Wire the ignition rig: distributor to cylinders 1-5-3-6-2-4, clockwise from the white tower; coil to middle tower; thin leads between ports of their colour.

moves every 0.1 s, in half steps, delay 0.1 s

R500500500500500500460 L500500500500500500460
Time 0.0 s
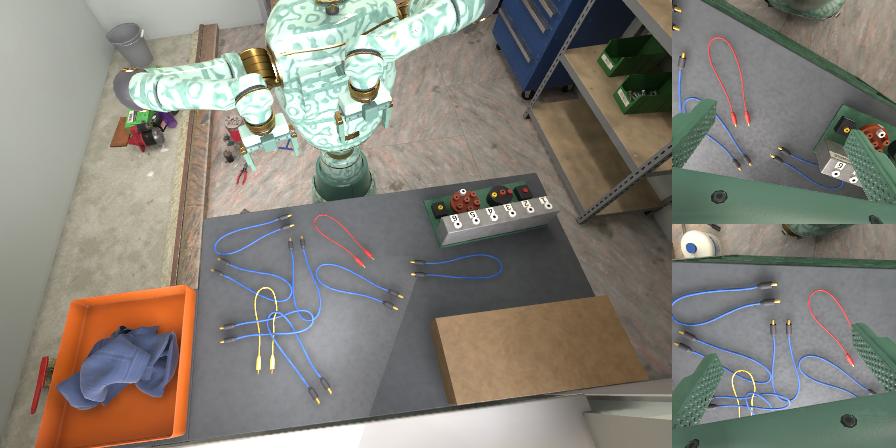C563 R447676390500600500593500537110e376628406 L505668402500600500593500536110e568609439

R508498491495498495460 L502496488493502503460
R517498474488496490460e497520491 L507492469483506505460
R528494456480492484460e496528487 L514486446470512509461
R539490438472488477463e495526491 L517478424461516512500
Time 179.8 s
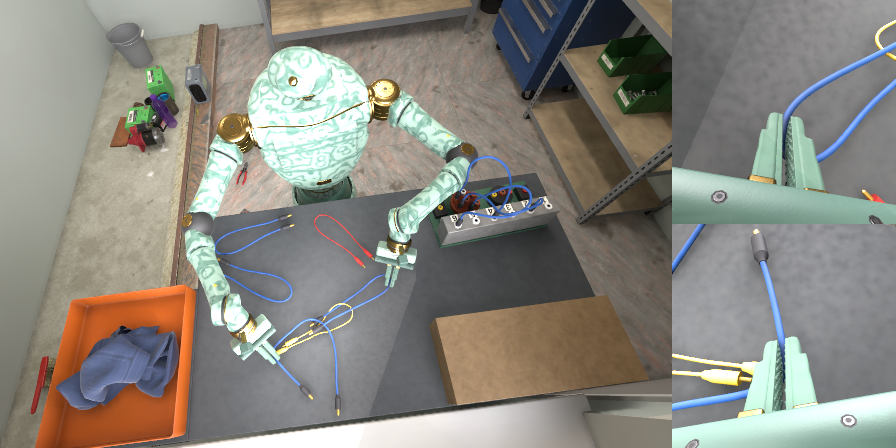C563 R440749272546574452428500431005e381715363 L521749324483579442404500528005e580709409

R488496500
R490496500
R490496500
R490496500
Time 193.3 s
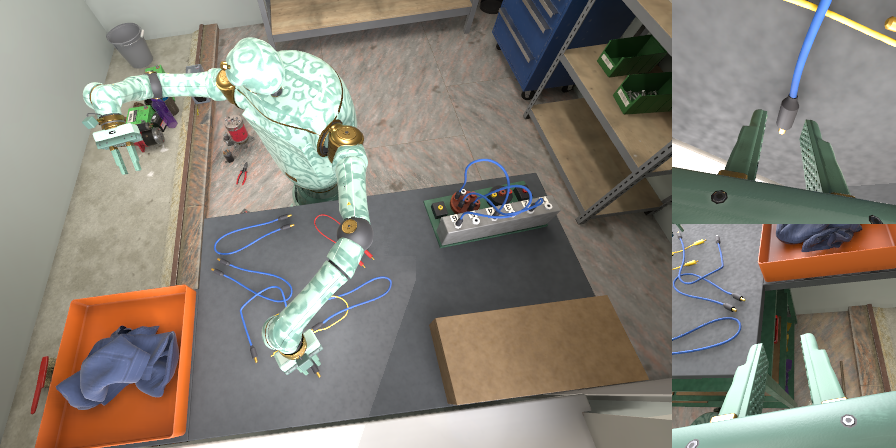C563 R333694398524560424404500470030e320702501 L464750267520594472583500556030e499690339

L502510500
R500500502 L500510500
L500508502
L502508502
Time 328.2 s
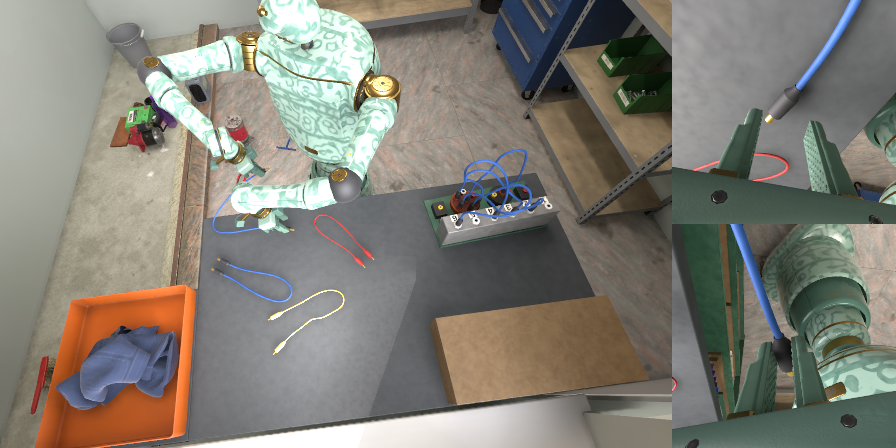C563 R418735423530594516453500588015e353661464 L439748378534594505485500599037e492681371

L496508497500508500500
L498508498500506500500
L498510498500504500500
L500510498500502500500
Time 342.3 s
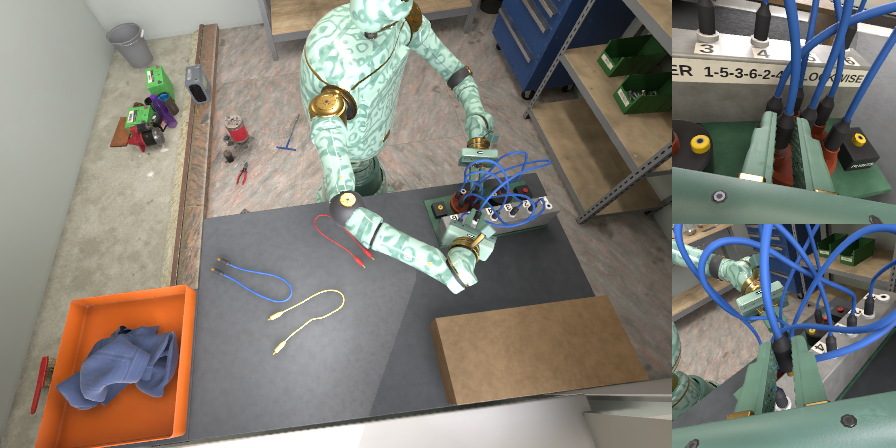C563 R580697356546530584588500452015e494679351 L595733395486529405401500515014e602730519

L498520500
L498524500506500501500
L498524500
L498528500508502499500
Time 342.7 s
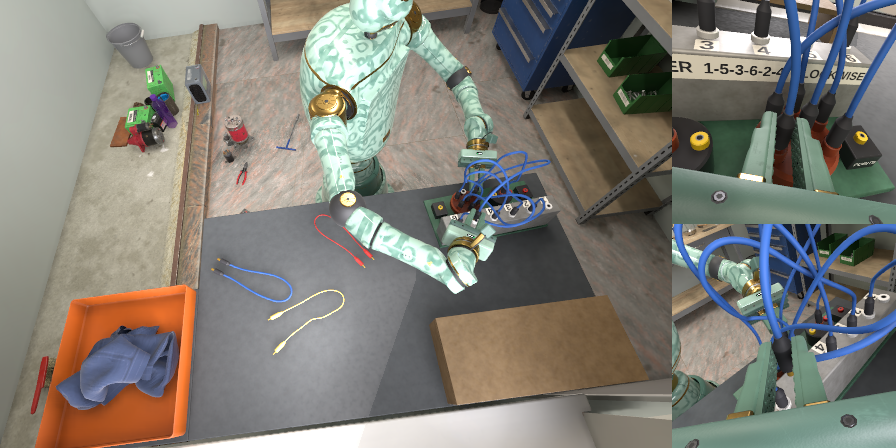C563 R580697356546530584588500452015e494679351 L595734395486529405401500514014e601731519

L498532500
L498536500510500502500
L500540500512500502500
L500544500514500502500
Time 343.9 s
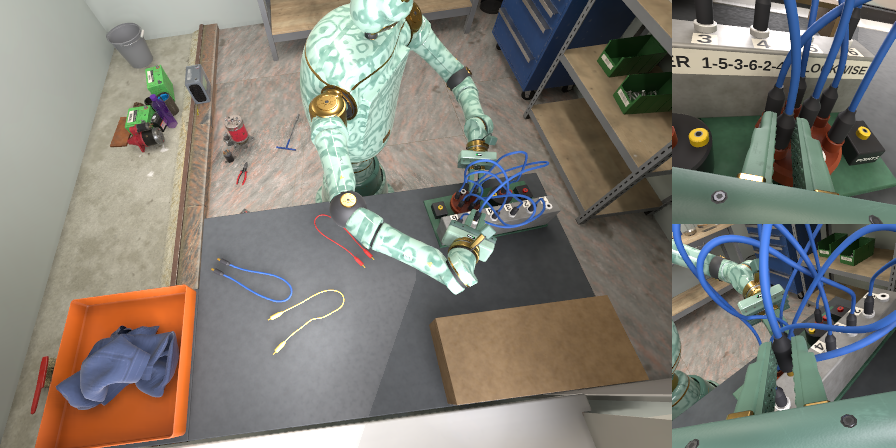C563 R579697356546530584588500452015e494679351 L595736395486530406401501515014e602731519

hold
L502498498
L502496498498500500500
L502494498
hold
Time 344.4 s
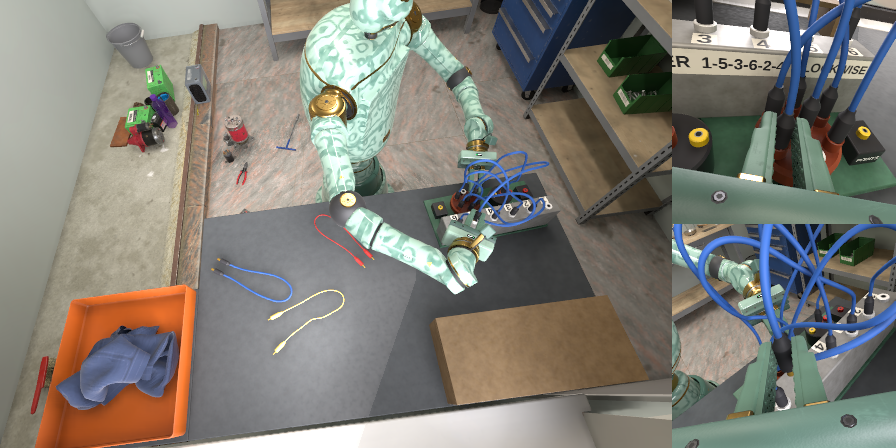C563 R580697356546530584588500452015e494679351 L595736395485530406401501516014e602731519

hold
L500498500500500500500
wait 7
L500498502500500500510
L500498502500500500508
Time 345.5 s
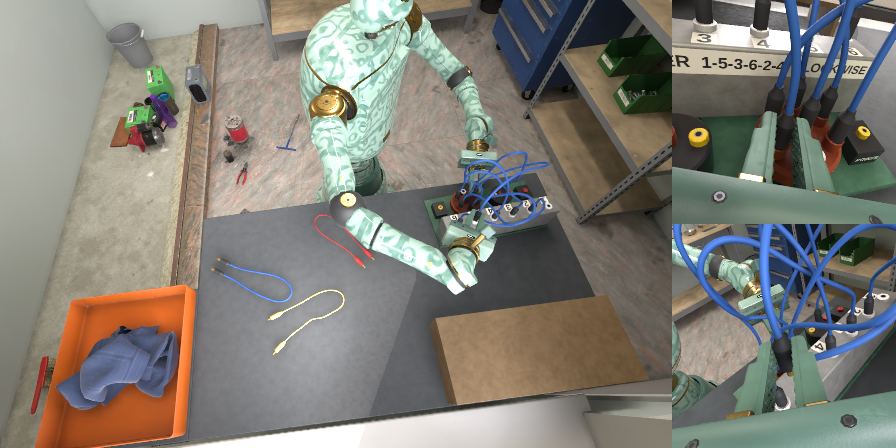C563 R580697356546530584588500452015e494679351 L595736395485530406401501516014e602730519

hold
hold
R498500500
R493502491 L503498509498500500500
R488504478 L505494519496498499500
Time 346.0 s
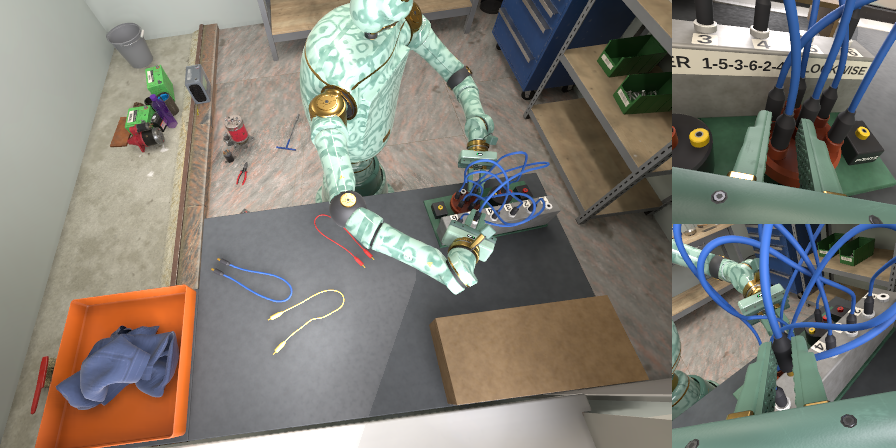C563 R580697356546530584588500452015e494679351 L595736395485530406401501516022e602730519

R481506468 L505492531
R478512464 L504488537
R489528470 L505484539
R503546482 L505480539
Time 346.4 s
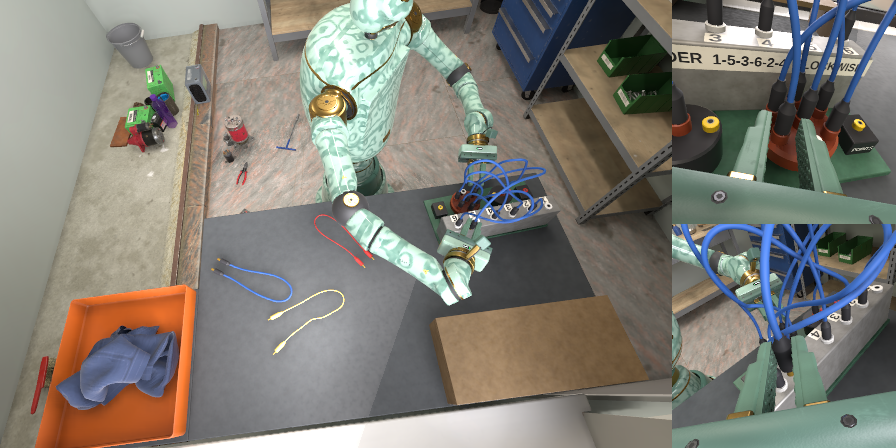C563 R576699349546530584588500452015e496680352 L596734401486529405401501515022e602731525

R514552500 L504476533
R522550514 L502474525
R527538529 L501472518
R529526544 L502472514
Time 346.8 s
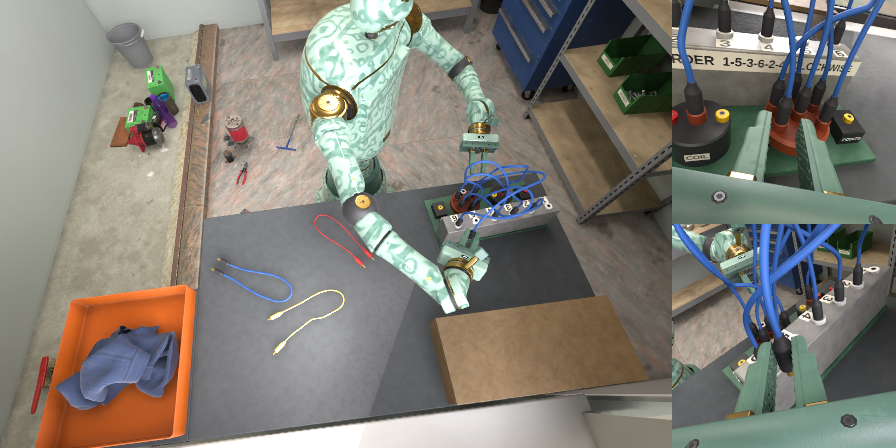C563 R579710348546530584588500452015e502685353 L597729408486529405401501515022e604729532

R530516550500500500500 L502470513
R528508551 L500466510
R528506551 L501460508
R524508547 L501454506
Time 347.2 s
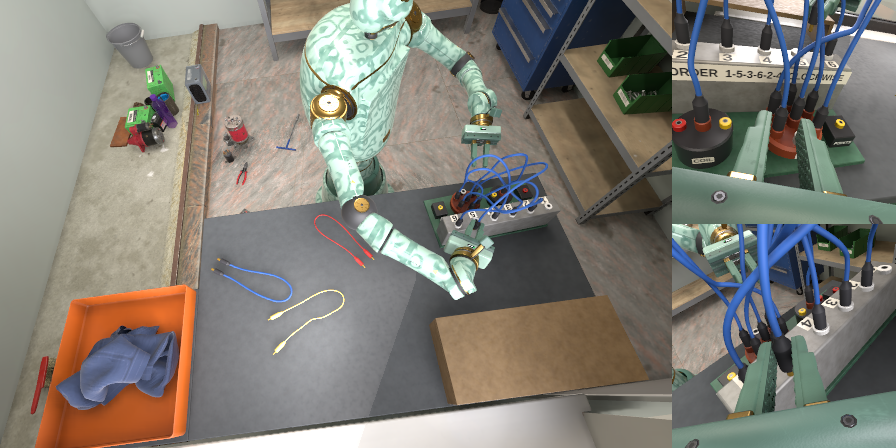C563 R585714359545530584588500452015e501687353 L598723411486529405401501515022e606727534

R517506533 L499454504500500502500
R510504522e500496500 L500458502
R506504513 L498468500
R503502509 L498478500
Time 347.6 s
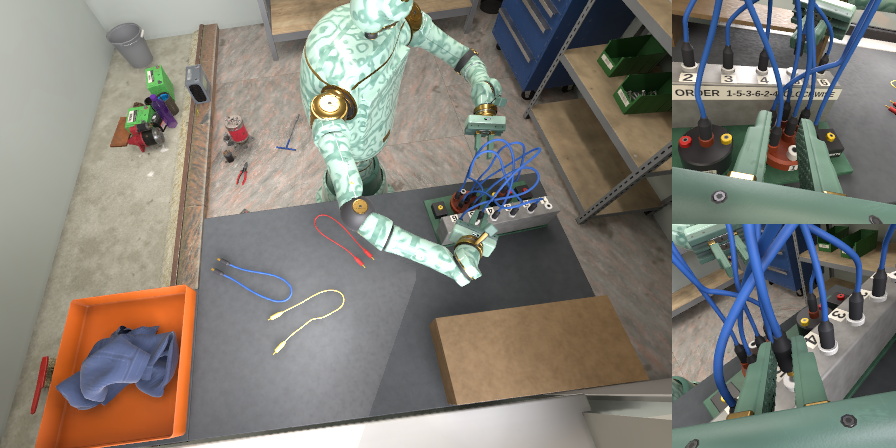C563 R590716366546530584588500452015e500688353 L598713412486529405401500515022e609723533

L500490502
L500496502
hold
hold
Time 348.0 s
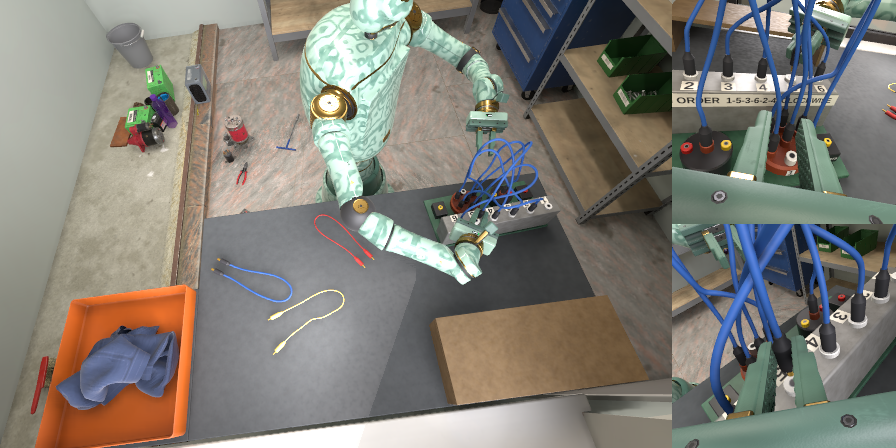C563 R590716367546530584588500452015e500688353 L598710412486529405401500515022e610722532

hold
hold
L498500500
hold
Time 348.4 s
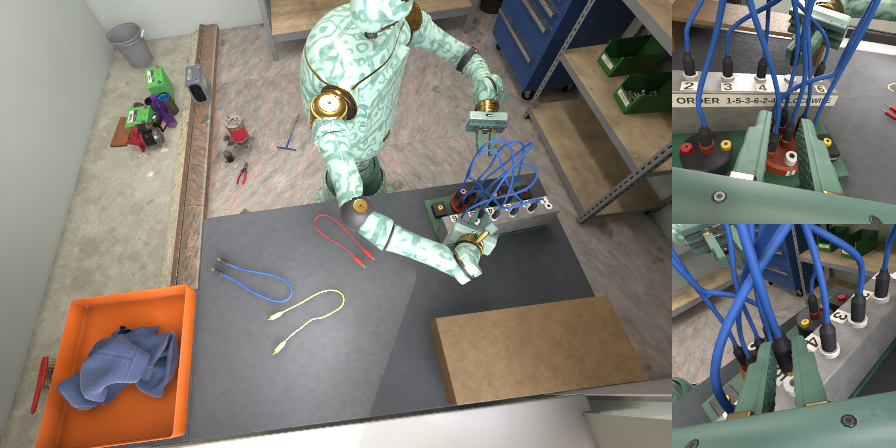C563 R590716367546530584588500452015e500688353 L598710412486528405401501515022e610722532

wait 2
R500502502
R500508502498500502500
R500510500
R500510500
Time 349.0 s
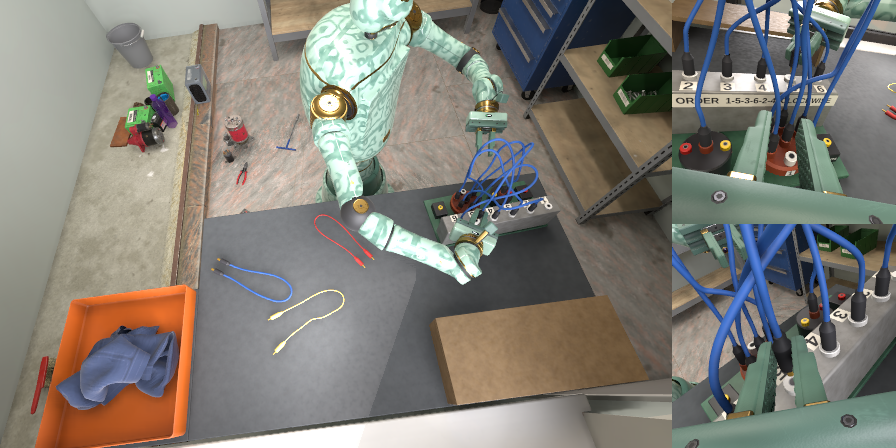C563 R590717367546530584588500452015e500688353 L598711412486528405401501515022e610722532

R500510502
R500510502
R500510502
R498510500498500500500
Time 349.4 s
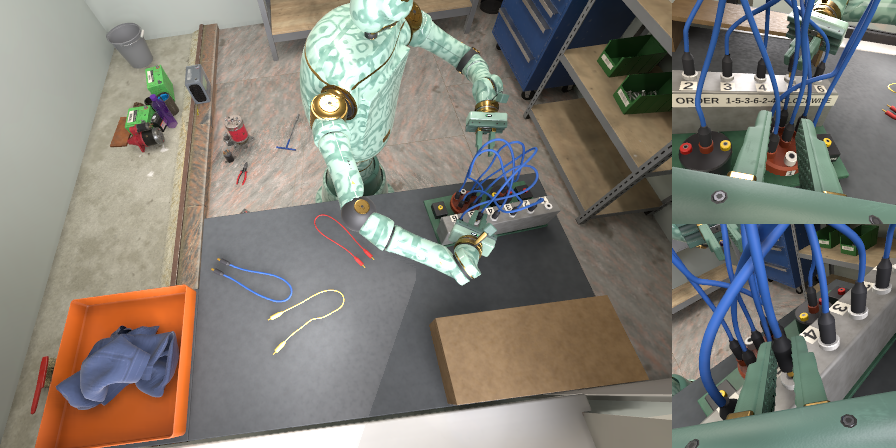C563 R590719367546531584588500452015e501689353 L598711412486529405401501515022e610722532

R498512502
R500514502
R500518502498498502500
R500522502495498503500
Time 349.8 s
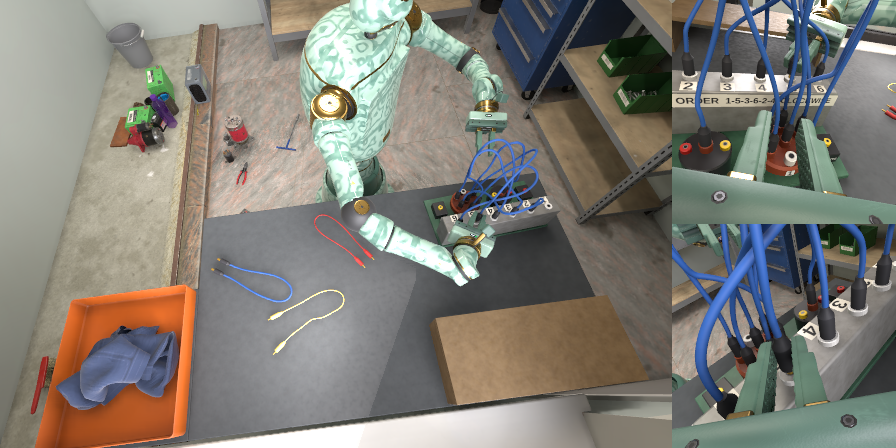C563 R590720367546530584588499452015e501690354 L598710412486528405401501515022e610722532

R500522502
R500526502495500505500
R500530502493500505500
R500534500493500507500
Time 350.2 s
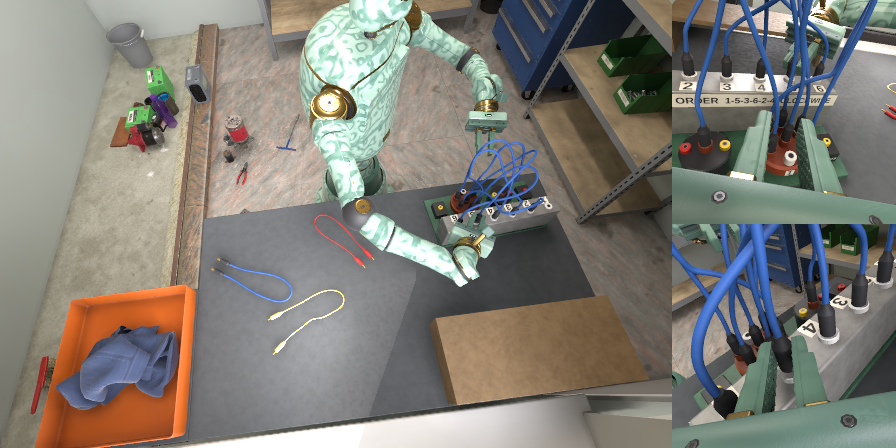C563 R590721367545531584588499452015e502690354 L598710412486528405401501515022e610722532

R500538500493500507500
R500542500491500507500
R500542500491500507500
R498546500490500508500
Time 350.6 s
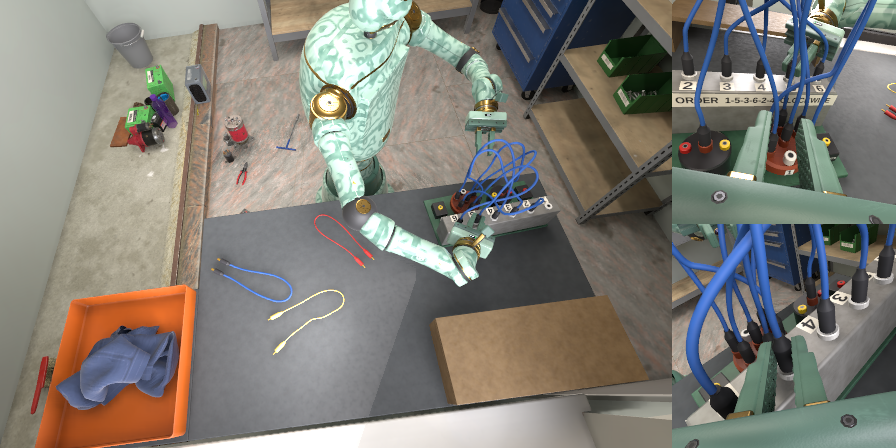C563 R590723367546532583588499452015e502691354 L597710413486528405401501515022e610722532

R503502496500500500500
hold
hold
hold
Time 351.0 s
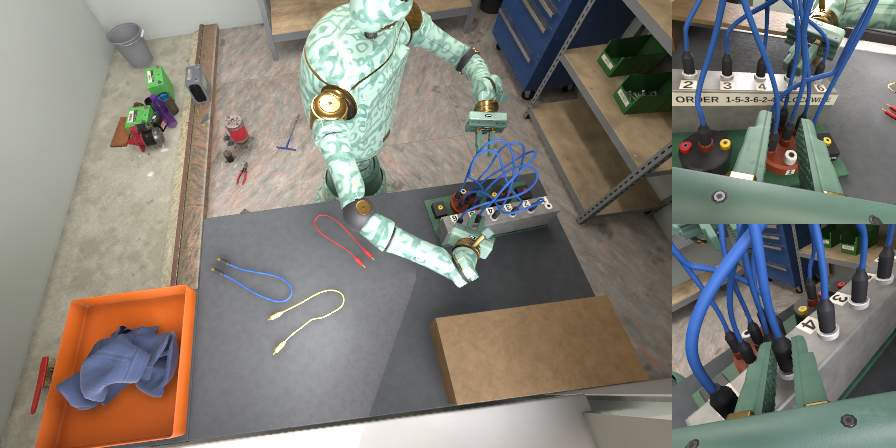C563 R590723367545530584588500453015e502691354 L598711412486529405401501515022e610722532

hold
hold
R502498498
R502496498500502498500 L500502500
hold
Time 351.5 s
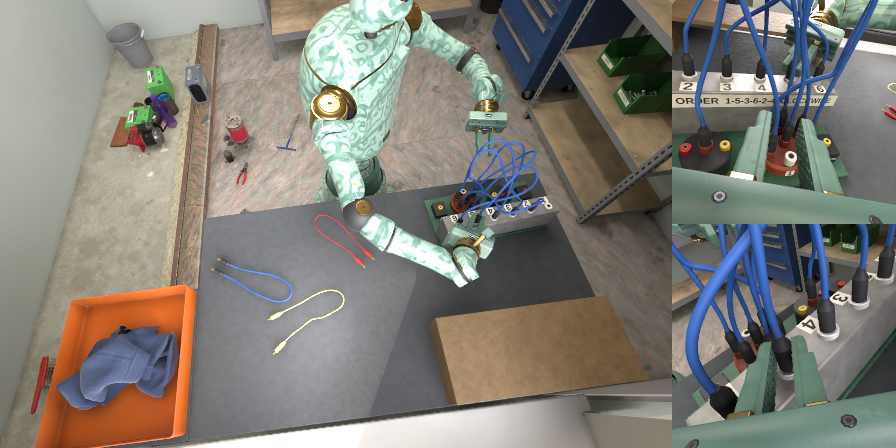C563 R590723367545531584588499453015e502691354 L598710412486528405401501515022e610722532

R502494498
hold
hold
R500498500500500500500
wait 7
R500498500500500500510
R500498500500500500508
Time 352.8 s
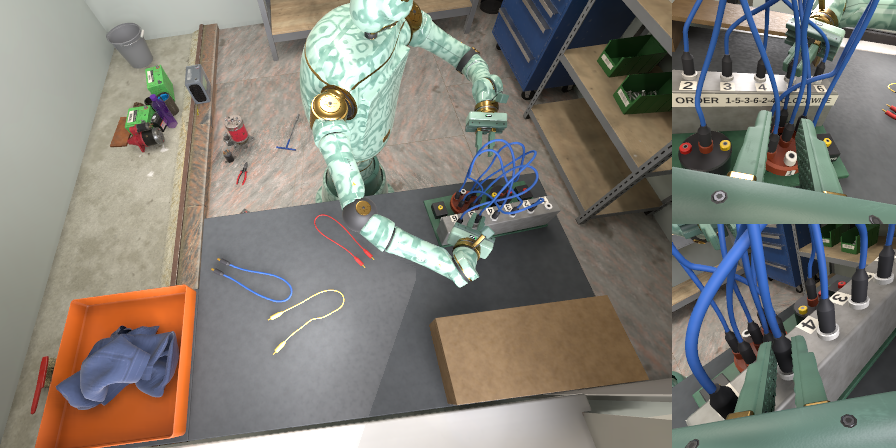C563 R590723367545531584588500453015e502691354 L598711412486528405401501515022e610722532

hold
R498500502
R494500497
R485498481500500498500 L499498504
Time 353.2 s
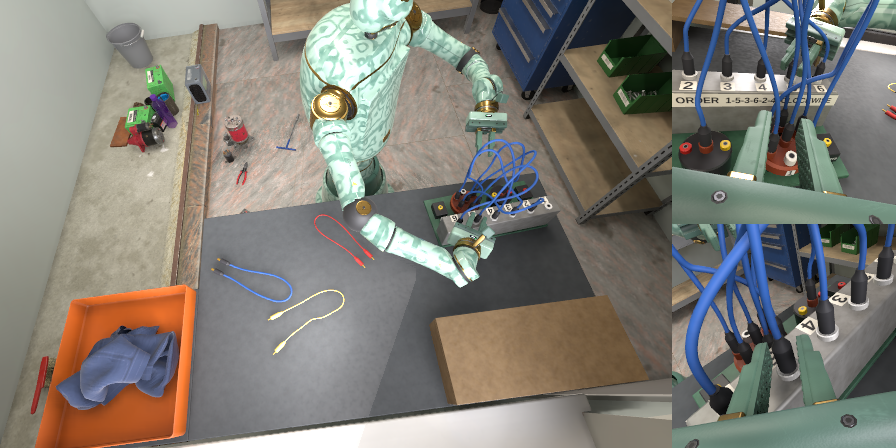C563 R590722367545530584588500453023e501691354 L598711412486528405401501515022e610722532

R474494463500502498500 L499496508
R461482446500508500500 L496488513
R454466437500514500500 L495478515502500500500
R458436448500518500500 L495464515504498501500
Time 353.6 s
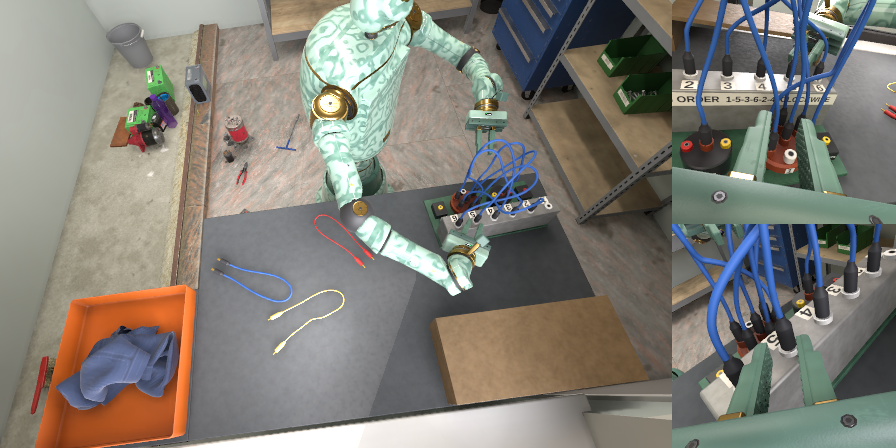C563 R585721359548530582587499450023e498690353 L598710414486529405401500515022e610721533

R472408465500520500500 L498456512506498499500
R483392481500518500500 L498456510
R492388490500514500500 L499458506504500501500
R497388495500510500500e478454498 L499460504
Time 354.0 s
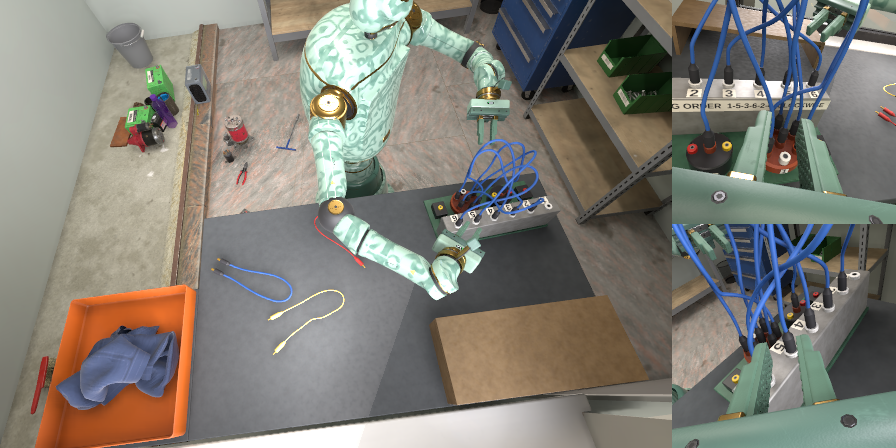C563 R578703351559530575579499438023e485683350 L597701416487532406401500514022e613716533

R500392498500506500500 L500464502502500500500
R500404500 L500470500
R500422502 L500476500
R500446500 L500484500
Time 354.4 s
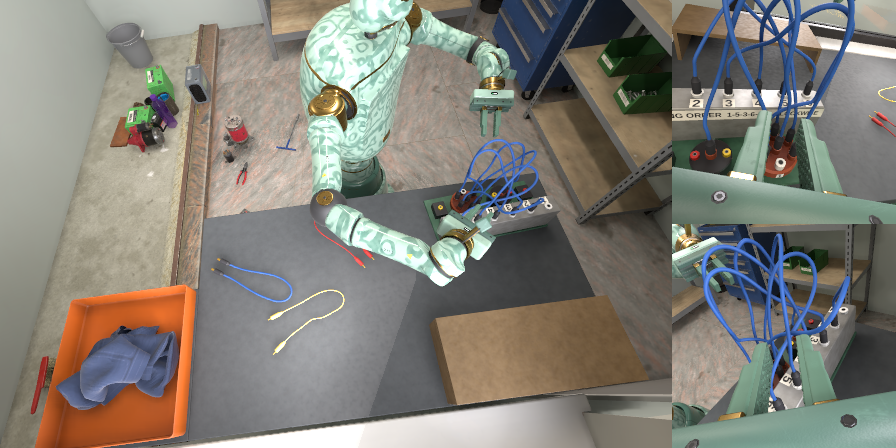C563 R577679350563531572575499434023e483674350 L597694417487533407401500514022e616711531

R500464500 L498490500
R500480500502502498500 L500494500
hold
R500500502500500500500
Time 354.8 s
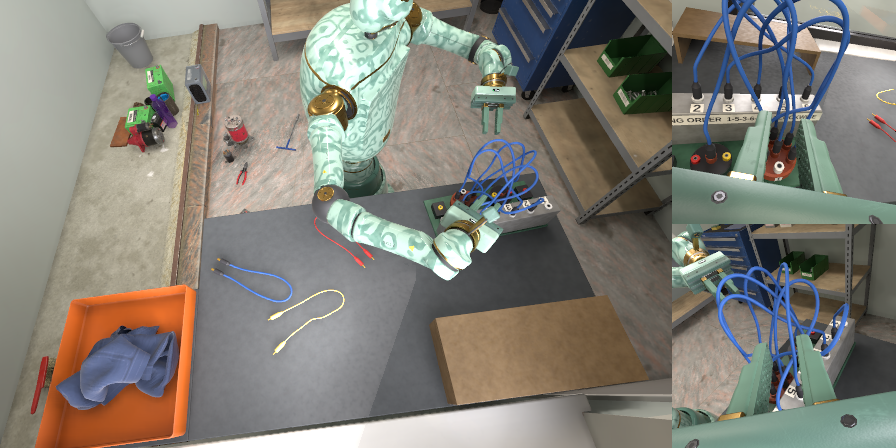C563 R577671350563530572575500434023e484671351 L597691417487534407401500514022e616709530

L498498502
B500500499
B497500490
B492501474
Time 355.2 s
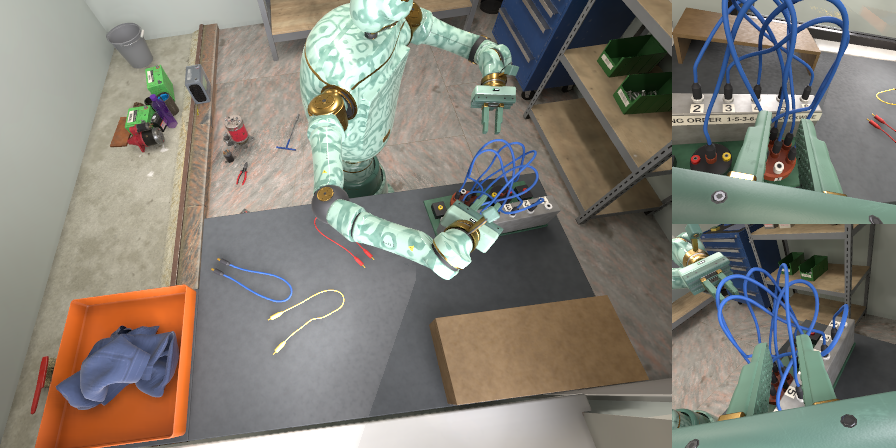C563 R577671350563530572575500434023e484671351 L597691417487533407401500514022e616709530

B487501458
B483502446
B480502438
L500500502 B479502434
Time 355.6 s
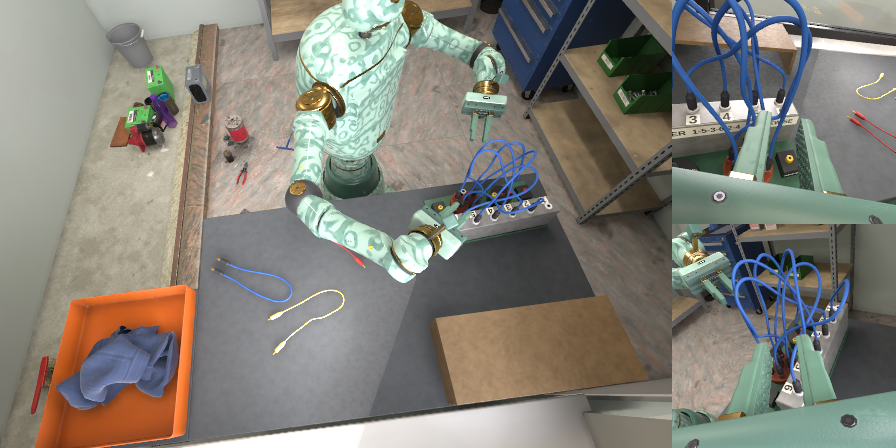C563 R556671345571530564567500426023e464671356 L584691409476533409403500525022e616709519

B479502435
B481502440
B484502450
B489501464
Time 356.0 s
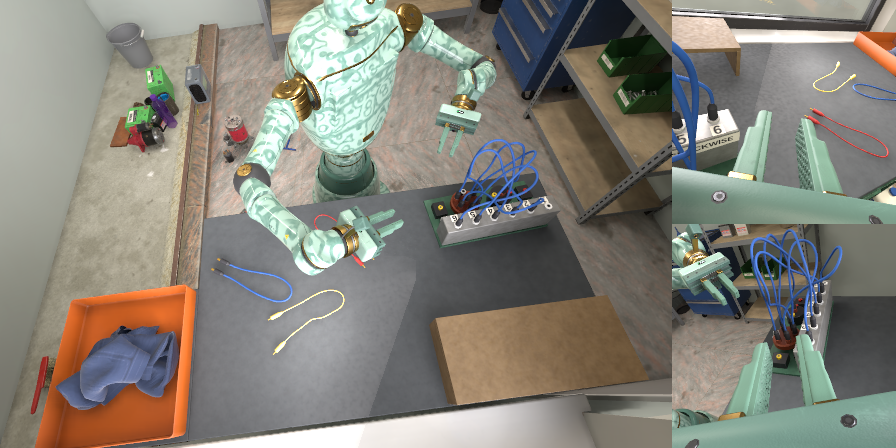C563 R519671342582530548551500414023e431671372 L559691399459534415410500544022e613709501

B494500481
hold
hold
hold
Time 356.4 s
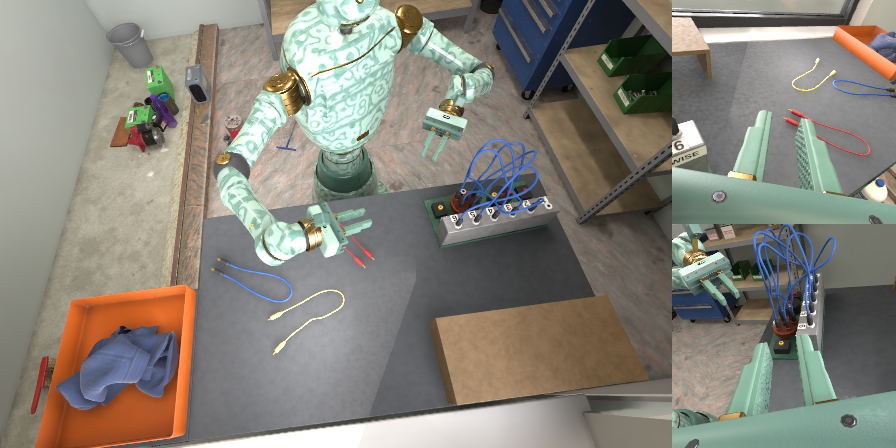C563 R506671343585530542545500411023e420671379 L550691397453534418413500550022e611709495

hold
hold
R479500490496500510506 L514498513502498498500
R457502476490500521500 L532498528502496498500
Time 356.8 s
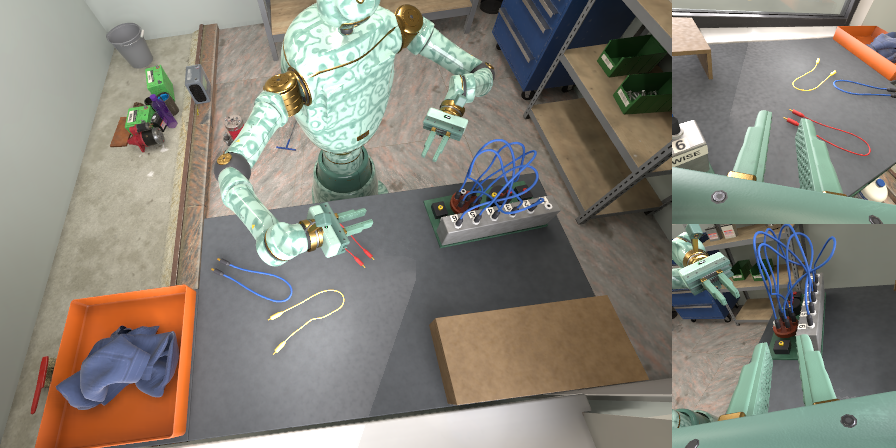C563 R507671343585530543545500411023e421671378 L550691397453533418413500550022e611709495

R437502467482498531500 L545498542505494497500
R422508458479498541500 L558498551507492497500
R411514452477500549500 L565496556507492497500
R405518449475500552500 L569496559509490495500
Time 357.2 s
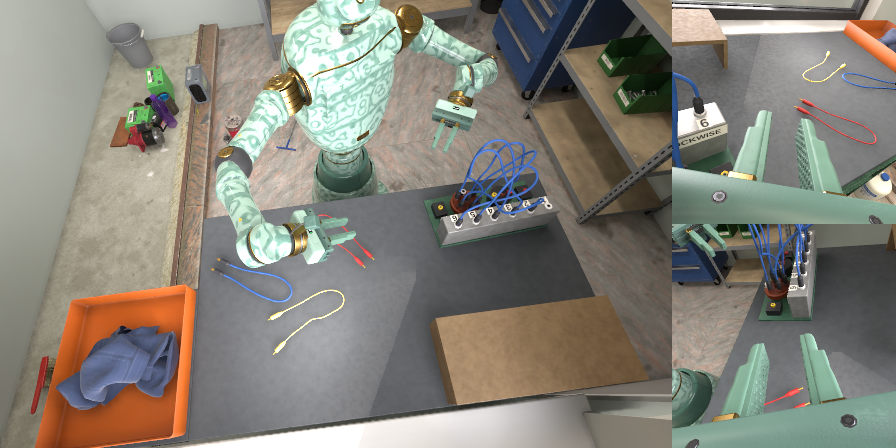C563 R494672335576553538545499411029e424664378 L560691405458537417411500546022e615707505

R405522449475498552500 L567494556509490495500
R407528449475498552500 L565490556509490495500
R411534452472498554500 L564490554509490495500
R413540454472498554500 L560490551509490497500
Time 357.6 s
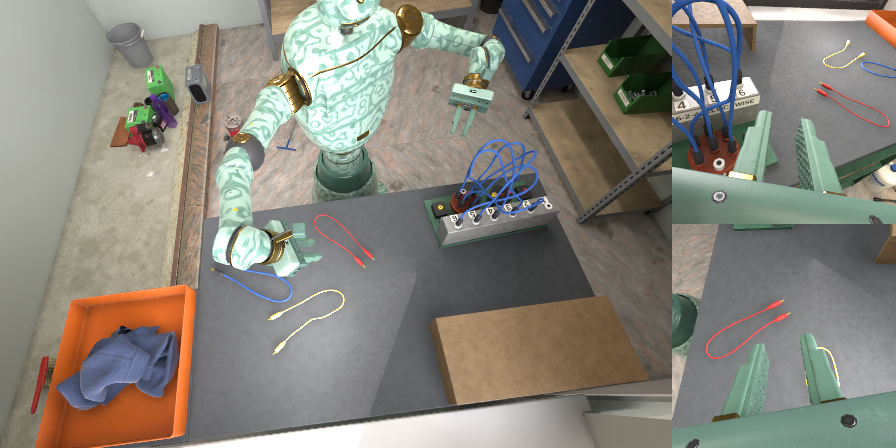C563 R474678324550583525545500411029e436654378 L575690418465544417408500539022e620701522

R414552455472498554500 L558486551511490498500
R418562455472500554500 L555484548511490496500
R424574458472500554500 L551482543509490495500
R430584461472498554500 L550480541509490497500
